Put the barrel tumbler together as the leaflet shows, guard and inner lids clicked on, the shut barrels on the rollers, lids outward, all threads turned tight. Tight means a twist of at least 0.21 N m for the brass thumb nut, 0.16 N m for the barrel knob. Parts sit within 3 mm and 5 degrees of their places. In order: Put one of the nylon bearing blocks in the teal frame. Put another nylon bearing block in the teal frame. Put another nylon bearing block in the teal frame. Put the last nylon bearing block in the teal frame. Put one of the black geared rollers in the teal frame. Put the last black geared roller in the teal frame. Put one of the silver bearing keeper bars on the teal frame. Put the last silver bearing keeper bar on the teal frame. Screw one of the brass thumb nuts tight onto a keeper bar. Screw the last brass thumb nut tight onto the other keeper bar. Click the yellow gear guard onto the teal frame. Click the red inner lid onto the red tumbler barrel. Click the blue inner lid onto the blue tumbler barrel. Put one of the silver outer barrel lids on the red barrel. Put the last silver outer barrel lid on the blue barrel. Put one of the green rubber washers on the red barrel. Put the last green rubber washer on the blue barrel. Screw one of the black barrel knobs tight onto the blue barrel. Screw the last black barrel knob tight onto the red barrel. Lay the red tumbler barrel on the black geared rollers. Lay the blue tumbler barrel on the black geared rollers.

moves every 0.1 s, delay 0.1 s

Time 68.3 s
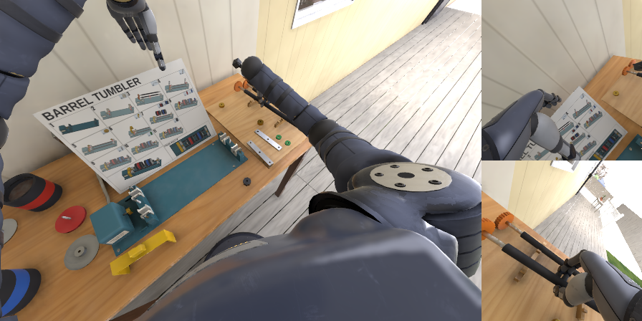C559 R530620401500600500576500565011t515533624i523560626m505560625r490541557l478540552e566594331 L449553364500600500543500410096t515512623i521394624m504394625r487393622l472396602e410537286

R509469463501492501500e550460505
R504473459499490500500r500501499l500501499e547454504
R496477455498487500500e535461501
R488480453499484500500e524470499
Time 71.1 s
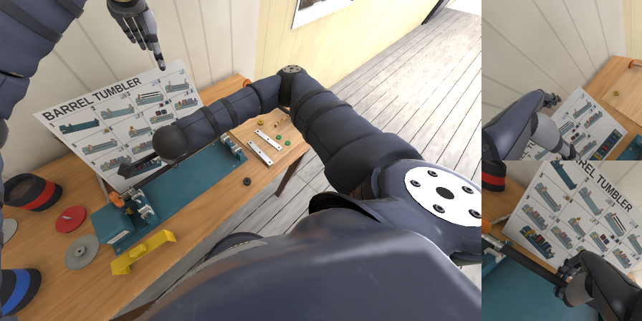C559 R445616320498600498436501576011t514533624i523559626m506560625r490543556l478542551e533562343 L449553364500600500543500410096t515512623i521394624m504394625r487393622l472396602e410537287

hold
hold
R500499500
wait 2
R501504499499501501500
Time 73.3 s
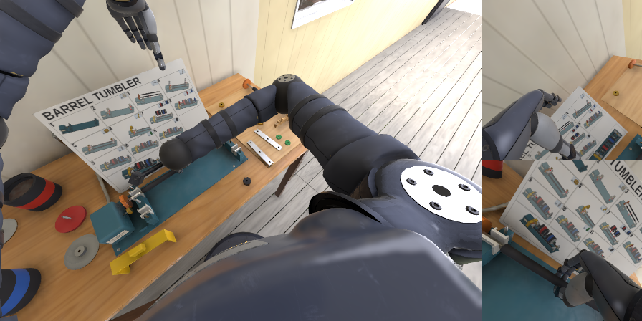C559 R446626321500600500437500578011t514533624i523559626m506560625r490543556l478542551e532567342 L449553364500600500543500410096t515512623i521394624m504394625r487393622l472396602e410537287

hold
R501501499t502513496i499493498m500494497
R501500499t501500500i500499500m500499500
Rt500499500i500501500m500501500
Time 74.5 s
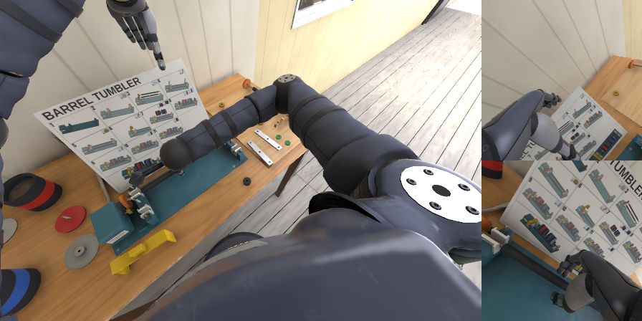C559 R446626321500600500437500578038t514520624i523573625m506573626r490540561l478540555e532567342 L449553364500600500543500410096t515512623i521394624m504394625r487393622l472396602e410537287

Rr500500502l501499503
Rr500500502
Rr500500502
R500498500r500500502
R500497500
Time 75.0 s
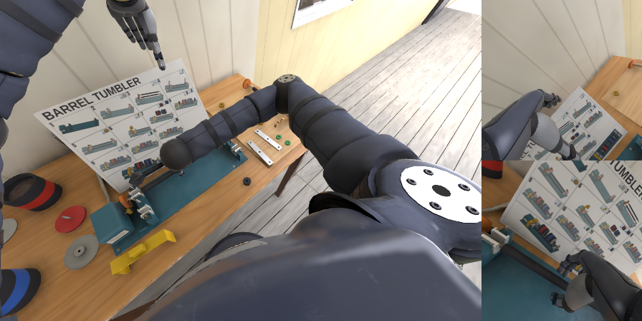C559 R446626321500600500437500578038t515520624i523574625m506573626r490540565l479539559e532567342 L449553364500600500543500410096t515512623i521394624m504394625r487393622l472396602e409537287

R500489501
R501477501500501500500
R510473510500505500500
R525480523500511500500e522486506
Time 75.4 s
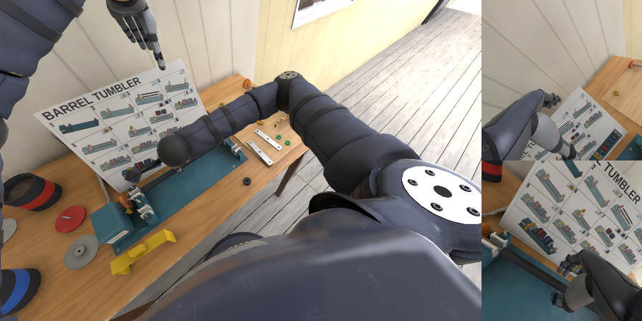C559 R446621321499600500437500578038t515520624i523574625m506573626r490540566l479539560e532564342 L449553364500600500543500410096t515512623i521394624m504394625r487393622l472396602e410537287

R535487533500516500500e533489507
R538492537500518500500e535494505
R538494538500518500500e536496503
R538495537500518499500e534496501
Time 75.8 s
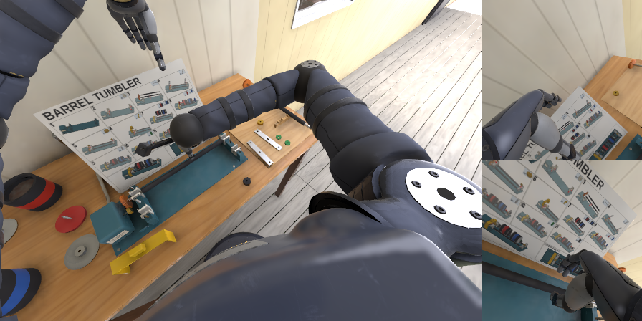C559 R459614334499600500456499590038t515520624i523574625m506573626r490540566l479539560e545560345 L449553364500600500543500410096t515512623i521394624m504394625r487393622l472396602e409537287

R538497536500518499500e532497499
R538498537500518499500e531498498
R538498538500518500500e530495497
R538498537500518500500
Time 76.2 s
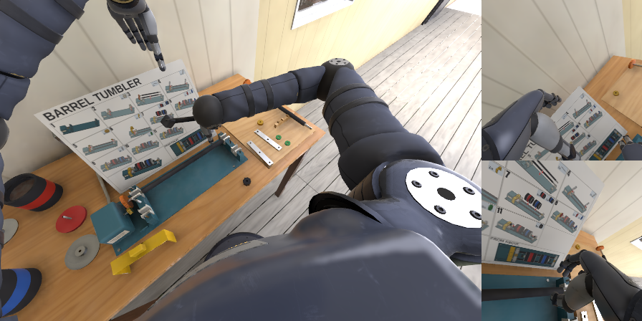C559 R476613350500600500482500598038t515520624i523574625m506573626r490540566l479539560e560559345 L449553364500600500543500410096t515512623i521394624m504394625r487393622l472396602e409538287

R538499537500518500500
R538499537500518499500
R538499537500518499500
R538500537501518500500e518495495
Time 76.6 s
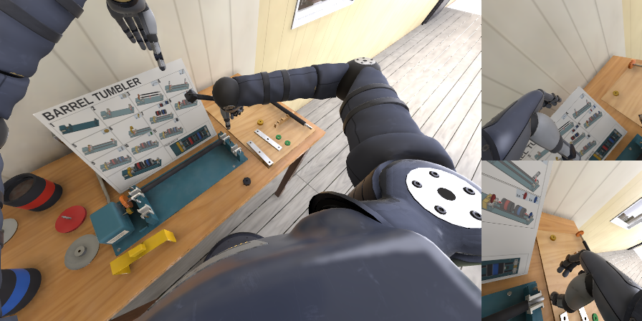C559 R493612367500600500509500600038t515520624i523574625m506573626r490540566l479539560e572558342 L449553364500600500543500410096t515512623i521394624m504394625r487393622l472396602e409537287

R538500537501518500500
R538500537500518500500
R538501537500518499500
R538502537500518499500
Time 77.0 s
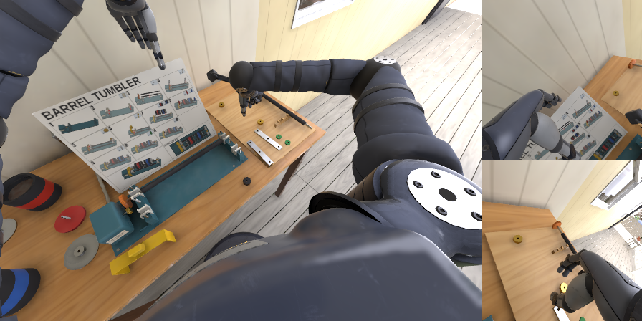C559 R510612383499600500536500593038t515520624i523574625m506573626r490540566l479539560e580556340 L449552364500600500543500410096t515512623i521394624m504394625r487393622l472396602e410537287

R538502537500518500500e505498498
R538503536501518500500e502499499
R538504536501518500500e498500501
R538507536501518500500
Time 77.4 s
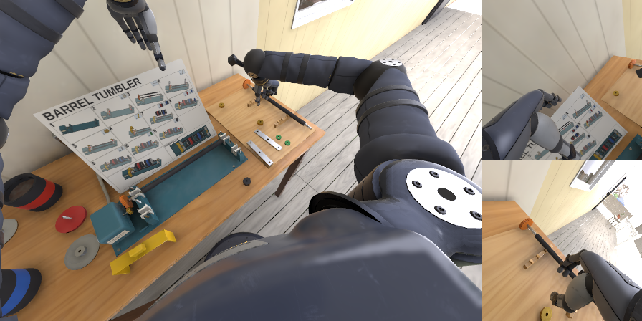C559 R527614400500600500560501580038t515520624i523574625m506573626r490540566l479539560e582557339 L449553364500600500543500410096t515512623i521394624m504394625r487393622l472396602e409538287

R530507530501514499500
R517507517500508499500
R507504507500504500500
R502502502
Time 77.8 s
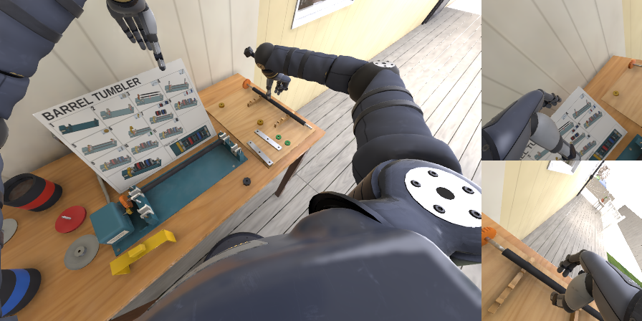C559 R540617412500600499575500566038t515520624i523574625m506573626r490540566l479539560e579558340 L449553364500600500543500410096t515512623i521394624m504394625r487393622l472396602e409537286

hold
hold
hold
R500500500
hold
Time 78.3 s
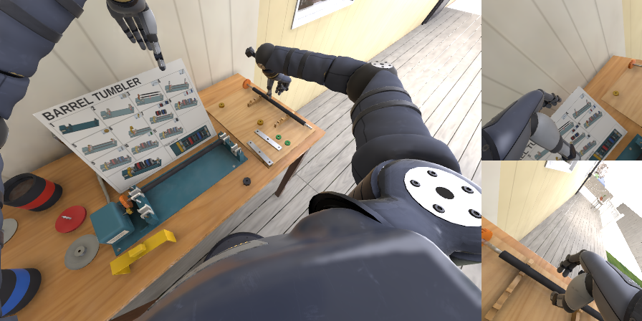C559 R541617413500600500576500565038t515520624i523574625m506573626r490540566l479539560e579559340 L449553364500600500543500410096t515512623i521394624m504394625r487393622l472396602e409537287

hold
R499508502
R498516503
R498518503
R499515502501500500500
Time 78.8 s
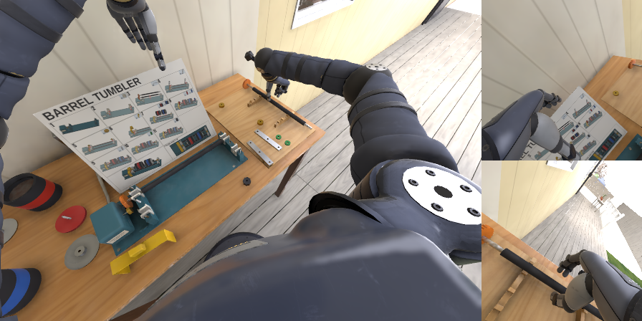C559 R540622414500600499576501565038t515520624i523574625m506573626r490540566l479539560e578560340 L449553364500600500543500410096t515512623i521394624m504394625r487393622l472396602e409537287

R500513500
R500511499
R500507500
R500503500
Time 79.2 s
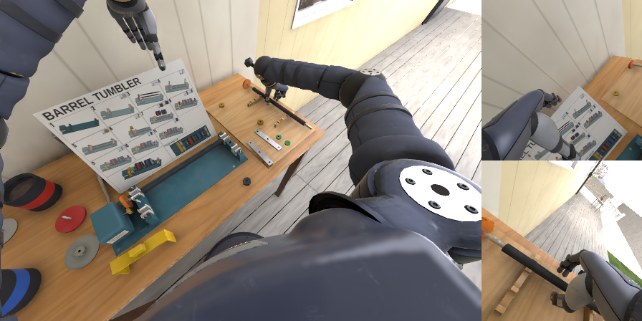C559 R540627414500600500576500565038t515520624i523574625m506573626r490540566l479539560e577563340 L449553364500600500543500410096t515512623i521394624m504394625r487393622l472396602e409537287

R500501500
hold
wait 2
Rt500505500i500496500m500495500
hold
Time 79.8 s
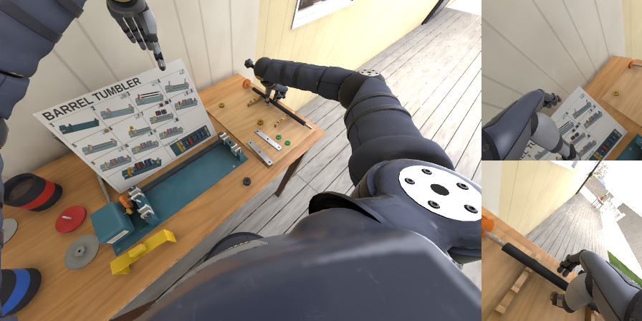C559 R540628414500600500576500565038t515520624i523574625m506573626r490540566l479539560e577563340 L449553364500600500543500410096t515512623i521394624m504394625r487393622l472396602e409537287

Rt500505500i500496500m500495500
Rt500504500i500496500m500494500
Rt500504500i500496500m500495500
Rt500504500i500496500m500494500
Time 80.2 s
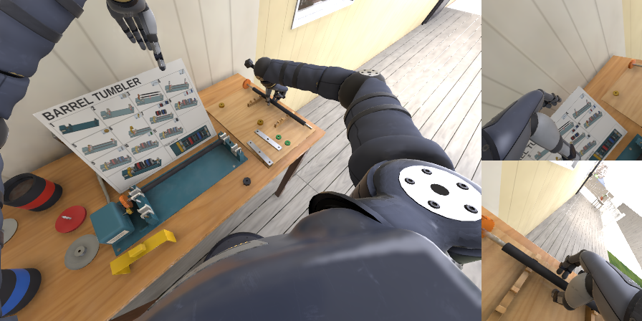C559 R540628414500600500576500565027t515526624i523569625m506567626r490540566l479539560e577563340 L449553364500600500543500410096t515512623i521394624m504394625r487393622l472396602e409537287

Rt500504500i500496500m500494500
Rt499504500i500496500m500494500
Rt499504500i500496500m500499499
Rt499500500i500496500
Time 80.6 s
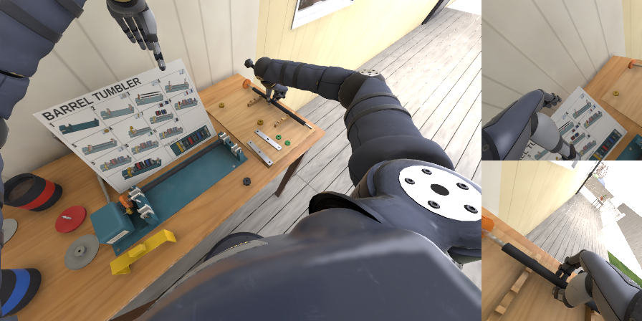C559 R540628414500600500576500565017t515530624i523564625m506561626r490540566l479539560e577563340 L449553364500600500543500410096t515512623i521394624m504394625r487393622l472396602e409537287

Rt500499500i500496500
Rt500502499i501500500
Rt501512497i499496498m500494498r500500499l500500499
Rt502521493i498492497m500490496r500500497l500500497
Rt503526490i498488495m499487494l501500497
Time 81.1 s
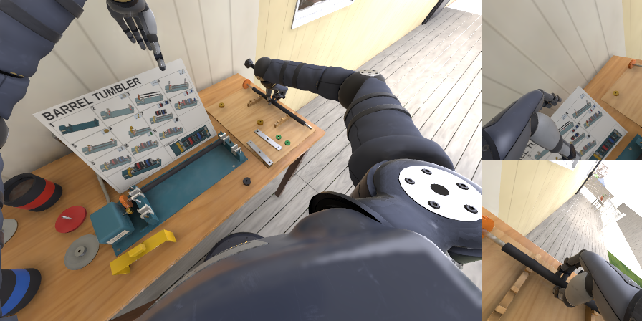C559 R540628414500600500576500565013t515532624i524561625m506561625r490540565l479539559e577563340 L449553364500600500543500410096t515512623i521394624m504394625r487393622l472396602e409537287

Ri498488496r500500497
Rt502523491r500500497l501501497
hold
Rr500500497l500500498
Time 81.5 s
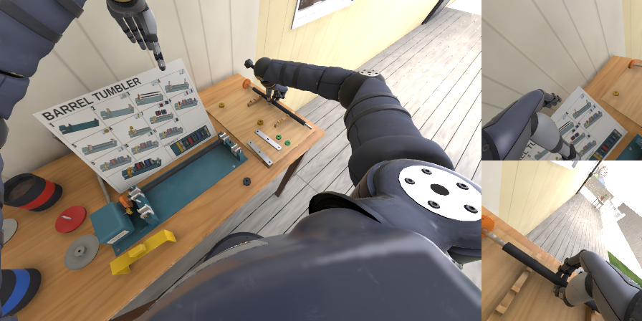C559 R540628414500600500576500565011t515534624i523560625m505560625r490540561l479540555e577563340 L449553364500600500543500410096t515512623i521394624m504394625r487393622l472396602e409537287

Rr500501497l500500498
hold
hold
Rr500501498l500501498
R500497499
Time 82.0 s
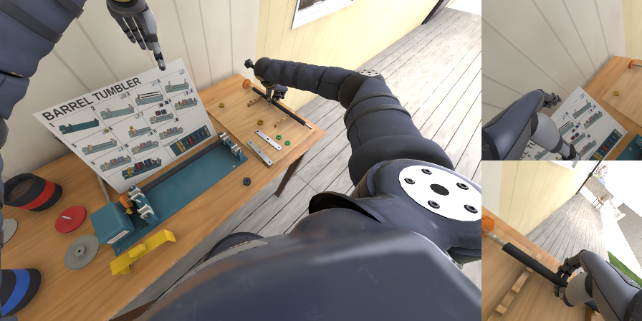C559 R540628414500600500576500565011t515534624i523560625m505560625r490541558l479540553e577563340 L449553364500600500543500410096t515512623i521394624m504394625r487393622l472396602e409537287

hold
Rr499501499l500501499
hold
hold
R500487499
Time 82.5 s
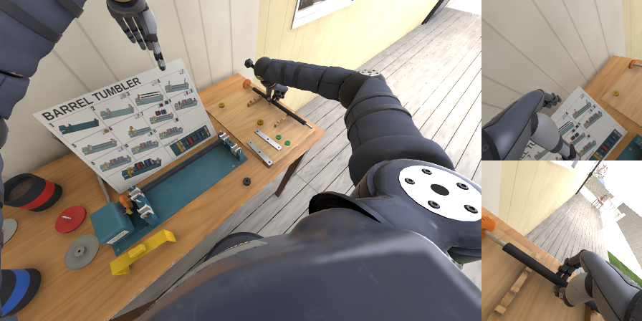C559 R540628414500600500576500565011t515534624i523560625m505560625r490542556l478542551e577563340 L449553364500600500543500410096t515512623i521394624m504394625r487393622l472396602e409537287

R500475497500499500500e506487500
R501468482500492500500e524482493
R501466465500484500500
R494471455500477500500
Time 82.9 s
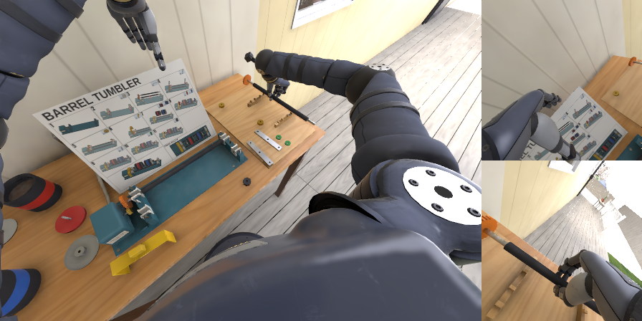C559 R540619411500600500573500568011t515534624i523561625m505560625r490542556l478542551e582559339 L449553364500600500543500410096t515512623i521394624m504394625r487393622l472396602e410537286

R486478452500472500500
R479484452500470501500
R474488453500468501500
R472490453499467500500
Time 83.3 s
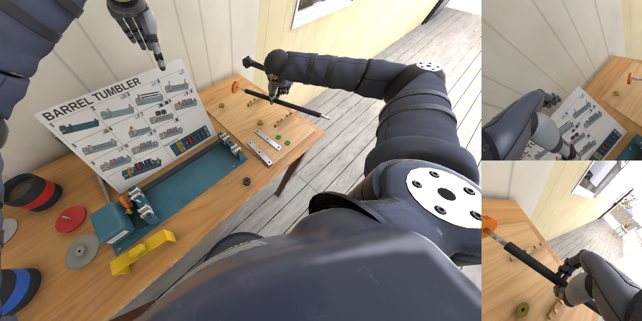C559 R535610391499600501541499591011t515534624i523560625m505560625r490542556l478542551e597555331 L449553364500600500543500409096t515512623i521394624m504394625r487393622l472396602e409538287

R471492453499467500500e513494490
R470493453499467501500
R469494454499467501500
R468496455499466501500
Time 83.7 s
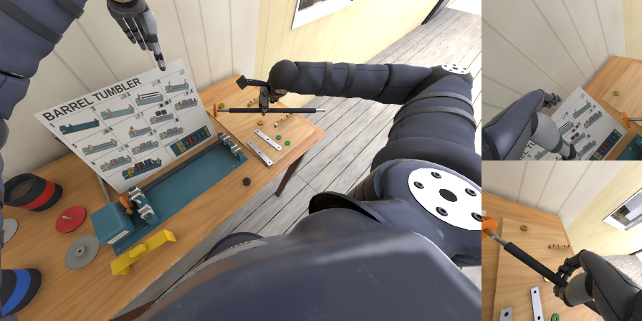C559 R522606371499600501493499600011t515534624i523560625m505560625r490542556l478542551e604553326 L449553364500600500543500409096t515512623i521394624m504394625r487393622l472396602e409538287

R467497455499467501500
R466498456499473501500t501523491r500501500
R465498456500479501500e482499514
R464499457500485501500
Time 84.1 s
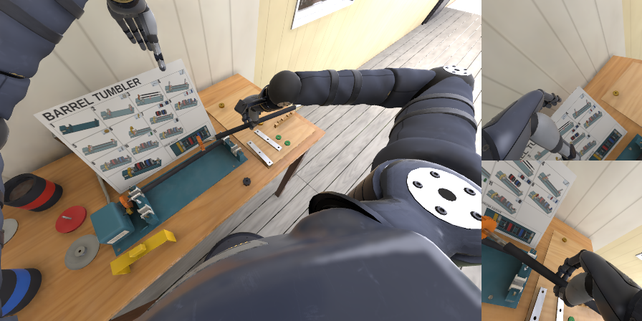C559 R508605352498600499449500586011t515534624i523560625m505560625r490542556l478542551e603554327 L449553364500600500543500410096t515512623i521394624m504394625r487393622l472396602e409538287

R465500458499490500500
R464501458499495500500
R463502459
R462503460
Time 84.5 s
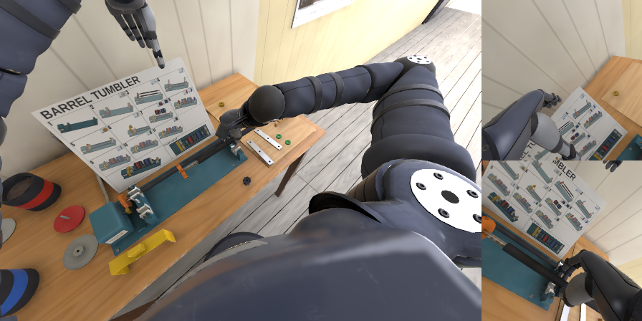C559 R493604333498600498436500577011t514534624i523560625m505560625r490543556l478542551e588554337 L449552364500600500543500409096t515512623i521394624m504394625r487393622l472396602e410537287

R462505461
R461507463e432509512
R459509466e431509505
R458513471e437513499
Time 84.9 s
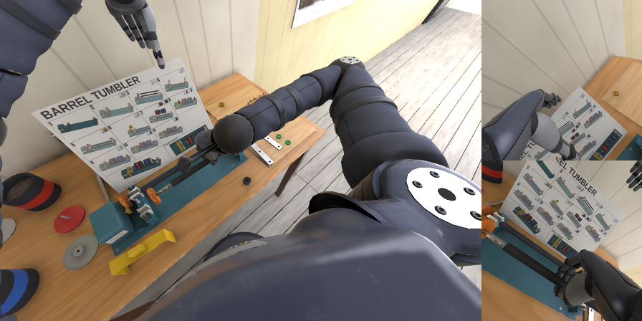C559 R476607316498600498436500577011t514534624i523560625m505560625r490543556l478542551e560559345 L449552364500600500543500410096t515512623i521394624m504394625r487393622l472396602e410537287

R459517477e446516494
R469515487e465513494
R482511497e483507496
R493505501e496504499
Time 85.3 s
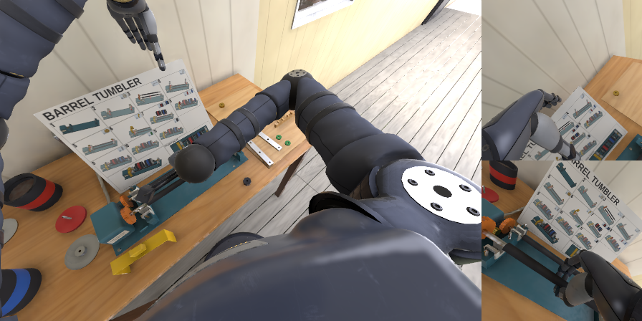C559 R459615306498600498436500577011t514534624i523560625m505560625r490543556l478542551e537565343 L449553364500600500543500410096t515512623i521394624m504394625r487393622l472396602e410538287

R498500501500499501500
R500499500
R500499500
hold
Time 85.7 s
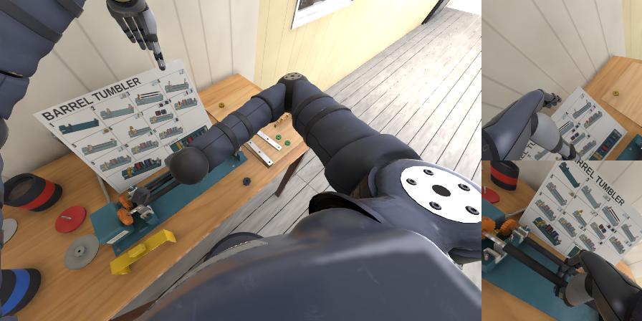C559 R457616307498600498435500576011t514534624i523560625m505560625r490543556l478542551e535567342 L449553364500600500543500410096t515512623i521394624m504394625r487393622l472396602e409537287

hold
hold
hold
hold
R500500500
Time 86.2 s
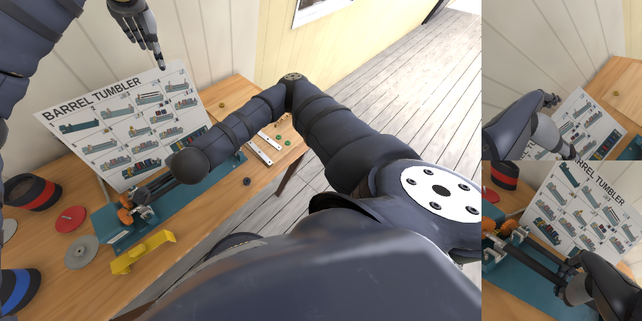C559 R457617307498600498435500576011t514534624i523560625m505560625r490543556l478542551e535567342 L449553364500600500543500410096t515512623i521394624m504394625r487393622l472396602e409537287

hold
hold
hold
R500503499499501501500
R501507498498501502500
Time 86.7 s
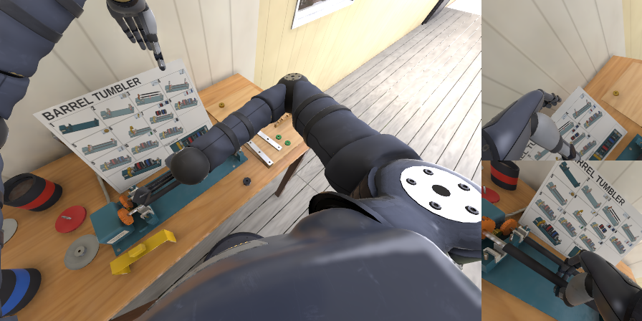C559 R457617307497600498435500576011t514534624i523560625m505560625r490543556l478542551e535567342 L449553364500600500543500410096t515512623i521394624m504394625r487393622l472396602e409537287

R502508498498500502500
R502506500
R502504502
R503503502
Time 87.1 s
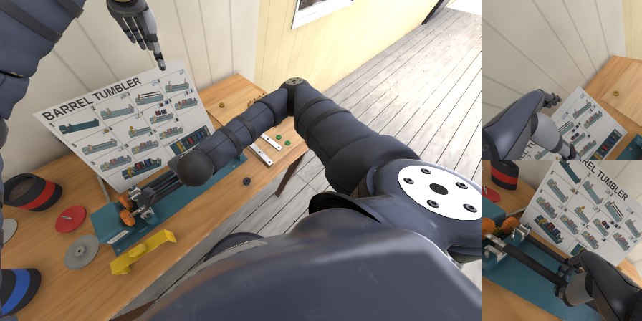C559 R457620306495600496436500577011t514534624i523560625m505560625r490543556l478542551e537570342 L449553364500600500543500410096t515512623i521394624m504394625r487393622l472396602e409537287

R502504501501500499500t501523491i499489496m500487493
R501506500502500498500e496499500
R500507500502500498500e494499499
R499506500502500498500
